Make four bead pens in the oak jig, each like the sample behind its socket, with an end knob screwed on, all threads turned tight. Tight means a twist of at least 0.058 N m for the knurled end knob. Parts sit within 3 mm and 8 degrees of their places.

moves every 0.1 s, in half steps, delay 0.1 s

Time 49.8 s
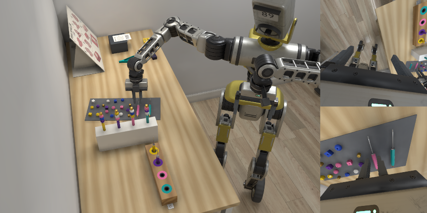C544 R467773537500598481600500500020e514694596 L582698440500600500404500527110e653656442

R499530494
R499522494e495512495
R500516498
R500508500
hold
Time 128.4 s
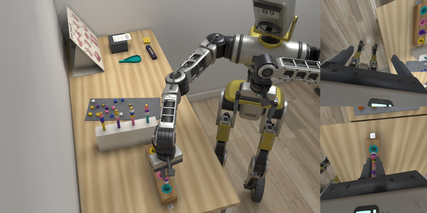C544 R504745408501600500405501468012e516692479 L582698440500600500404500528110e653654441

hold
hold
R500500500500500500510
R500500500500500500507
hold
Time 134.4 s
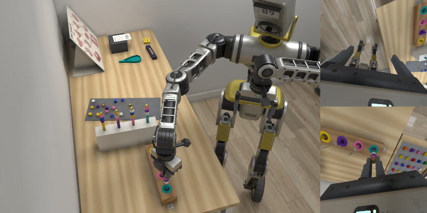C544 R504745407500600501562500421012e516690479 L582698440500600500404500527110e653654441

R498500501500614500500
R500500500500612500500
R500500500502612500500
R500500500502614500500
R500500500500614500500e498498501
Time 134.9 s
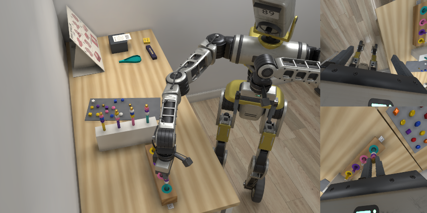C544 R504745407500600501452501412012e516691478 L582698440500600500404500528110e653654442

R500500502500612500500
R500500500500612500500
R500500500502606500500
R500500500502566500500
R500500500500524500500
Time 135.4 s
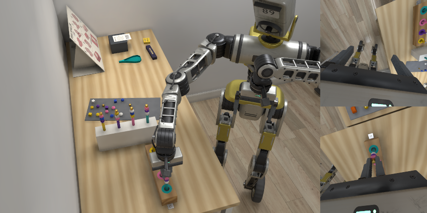C544 R504745407501600500401501484012e516692479 L582698440500600500404500528110e653654441

hold
hold
R500500500500500500510
R500500500500500500507
hold
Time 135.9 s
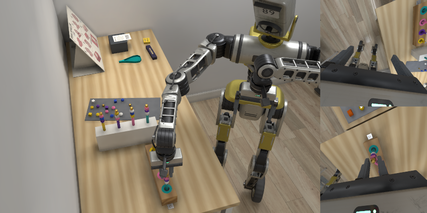C544 R504745407501600500401501486019e516692479 L582698440500600500404500528110e653654441

hold
R500500500500492500500
R500500500500452500500
R500500500500410500500
R500500500500392500500e500490500
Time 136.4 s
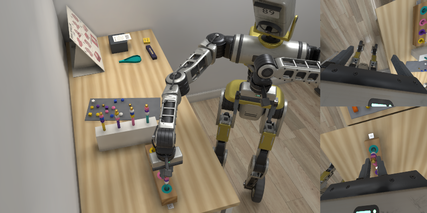C544 R504745407501600500407501462019e516692479 L582698440500600500404500528110e653654441

R500500500500388500500
R498498500500386500500
R500500500500386500500
R500500500500388500500
R500500502500388500500
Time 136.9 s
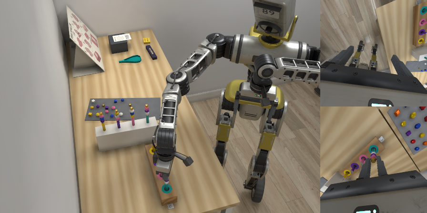C544 R504745407500600501497501400019e516691478 L582698440500600500404500528110e653654441

R500500500500386500500
R500500500500386500500
R500502500500388500500e498496501
R500502500500388500500
R500498500500386500500
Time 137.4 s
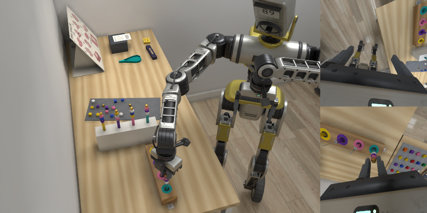C544 R504745407499600500585501448019e516690479 L582698440500600500404500528110e653654441

R502500500500386500500
R500500500500388500500
R500500500500388500500e498494500
R500500500500386500500
R500500500500386500500
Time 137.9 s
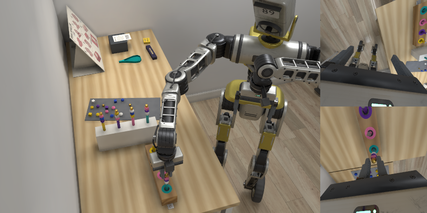C544 R504745408499600500587501549019e515690479 L582698440500600500404500528110e653654441

R500500500500388500500
R500500500500388500500
R500500500500386500500
R500500500500386500500e500494498
R500500500500388500500
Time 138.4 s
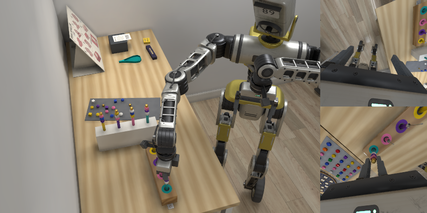C544 R504745408500600500510500599019e515691479 L582698440500600500404500528110e653654441

R500498500500388500500
R500500500500386500500
R500500498500394500500
R500500500500434500500
R500500500
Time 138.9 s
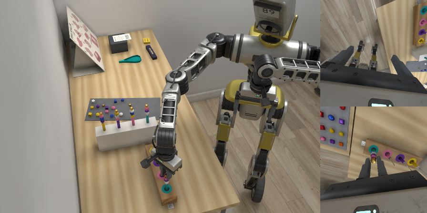C544 R504745407500600500421500561019e515690479 L582698440500600500404500528110e653654441

R500500500500496500500
R500500500
hold
R500500500500502500489
hold
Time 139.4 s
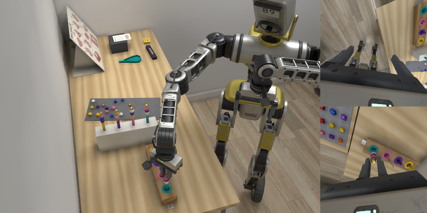C544 R504745408500600500420500560011e515690479 L582698440500600500404500528110e653654441

hold
hold
R500500500500506500500
R500500500500544500500
R500500500500586500500e497494503
R500500500500604500500
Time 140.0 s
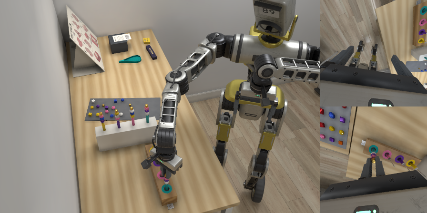C544 R504745407500600500436500576012e515690479 L582698440500600500404500527110e653654441

R498500500500608500500
R500500500500610500500
R500500500500610500500
R498500500500608500500
R498500500500608500500e500498498
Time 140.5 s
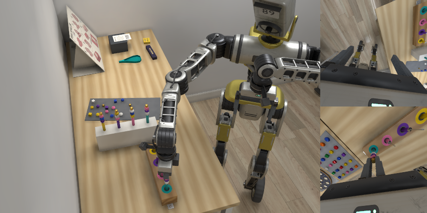C544 R504745408500600500521500598012e515690479 L582698440500600500404500528110e653654441

R500500500500608502500
R500500500500610502500
R500500500500610500500
R500500500500608500500
R500500500500608500500e500498498
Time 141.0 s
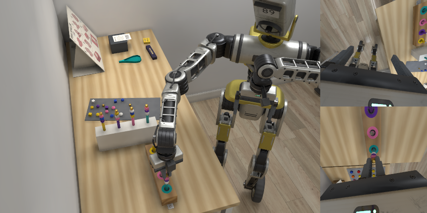C544 R504745407500600500594500533012e515691479 L582698440500600500404500528110e653654441

R500500500500608500500
R498500500500610500500
R500500500500610500500
R500500500500608500500e499494498
R500500500500608500500
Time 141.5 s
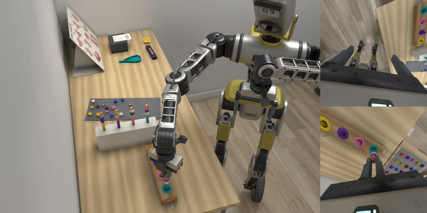C544 R504745407500600500578500438012e516691479 L582698440500600500404500528110e653654441

R498500500500610500500
R500500500500610500500
R500500500500610500500
R500500500500602500500
R500500500500564500500
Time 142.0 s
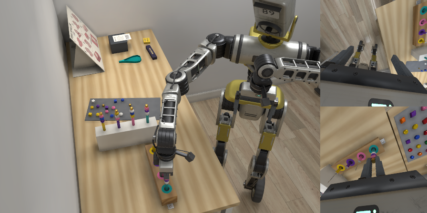C544 R504745407500600500488500401012e516691479 L582698440500600500404500528110e653654441

R500500500500524500500
hold
hold
R500500500500532500500
R500500500500558500500
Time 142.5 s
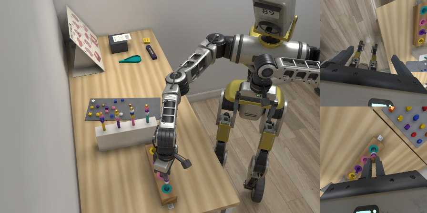C544 R504745407500600500461500408012e516691479 L582698440500600500404500528110e653654441

R500500500500542500500
R500500500500516500500
hold
hold
R500500500500500500509
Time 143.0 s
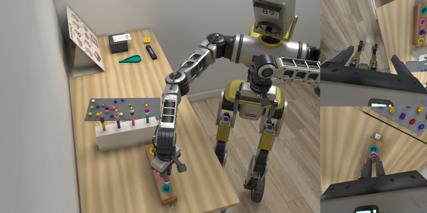C544 R504745407500600500437500422012e516692479 L582698440500600500404500528110e653654441

hold
R500500500500500500509
R500500500500500500509
R500500500500500500509
R500500500500500500509
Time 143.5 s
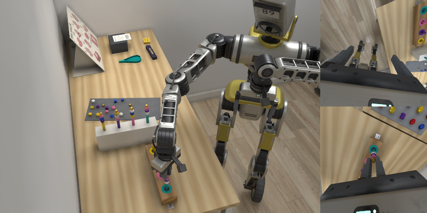C544 R504745407500600500437500422013e516692479 L582698440500600500404500528110e653654441

hold
R500500500500500500509
hold
hold
R500500500500500500510
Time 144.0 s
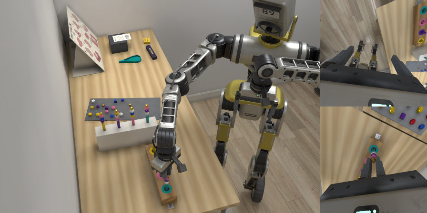C544 R504745408500600500437500422013e516692479 L582698440500600500404500528110e653654441

R500500500500500500506
hold
hold
hold
hold
R500480500
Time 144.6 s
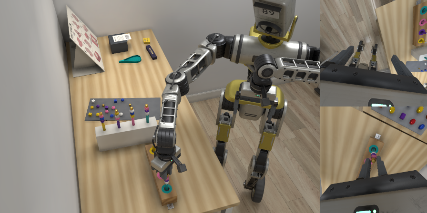C544 R504745408500600500437500422019e516692479 L582698440500600500404500528110e653654441

R497454503e494472501
R487430513501496502503e485460511
R473418527503492507500
R451420550502490509500
R432428571504488511500
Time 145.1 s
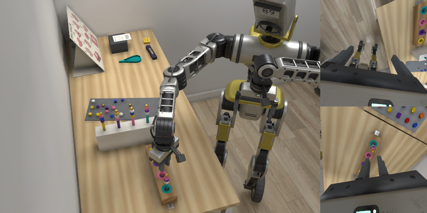C544 R501731410498600501439499421022e512685481 L582698440500600500404500528110e653654441

R419444584506486512500
R416458587506484512500
R412470588505484513500e447488576
R409478590505484513500e453488577
R409484592507484514500e461494579
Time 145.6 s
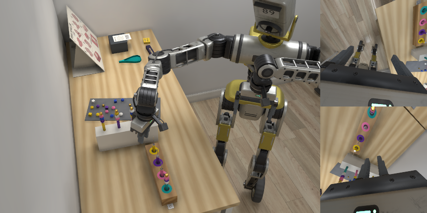C544 R477716435484599503452495412022e494679505 L582698440500600500404500528110e653654441

R408488594507484514500
R409494592507484514500
R409498592509486514500
R411504592509486512500
R411508592507486512500
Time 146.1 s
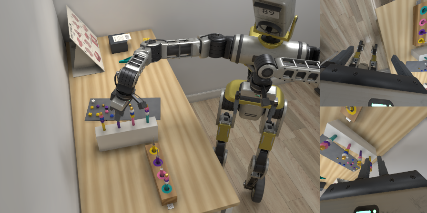C544 R453714460471595507466497406022e487681526 L582698440500600500404500528110e653654441

R411512592507486512500
R412518595508488510500
R416524596506492508500
R421530594504494507500
R427540594
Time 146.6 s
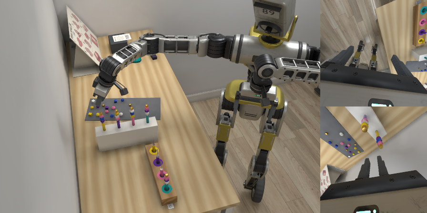C544 R431718483462592509476500403022e486683540 L582698440500600500404500528110e653654441

R431548593
R434558589
R437566586
R443578579
R451590569
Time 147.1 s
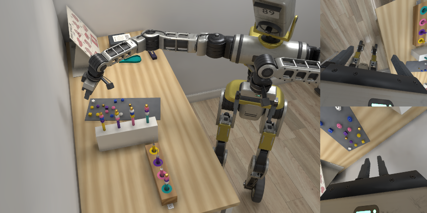C544 R412732508461592510478501403022e487686552 L582698440500600500404500528110e653654441

R462602557
R474608543
R486600525
R497584512
R501560502
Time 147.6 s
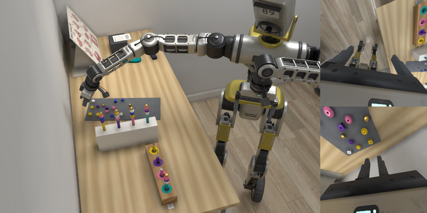C544 R403760522461592510478501403022e487690549 L582698440500600500404500528110e653654441

R502538500e498508481
R500518500
hold
R500500500500500500500
hold
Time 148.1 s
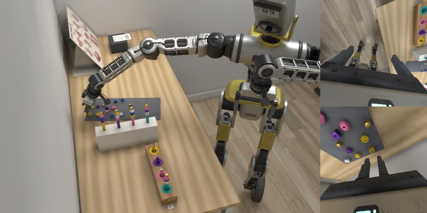C544 R403769523461591510478501403022e487692544 L582698440500600500404500528110e653654441

R502502500
R504516499
R506528499500500502500
R502532499
R500530500
R500524498
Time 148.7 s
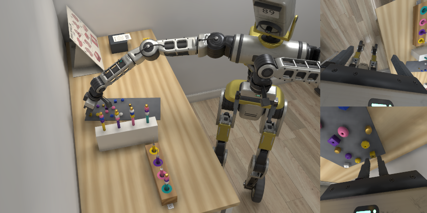C544 R404776523460591509478500403022e487695543 L582698440500600500404500528110e653654441

R500516500
R500508500
hold
hold
R500500500500500500488
